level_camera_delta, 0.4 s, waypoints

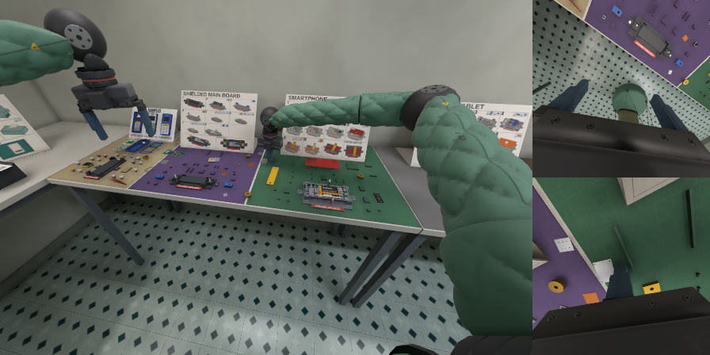R 19 471 745, 0 100 0, 93 0 -36, 0. L -385 208 462, 0 100 0, 98 0 17, 110. Base. Camera 486, 0 62 79, 100 0 0

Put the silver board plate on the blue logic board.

R498504502500496500501 L500500500 B500500500
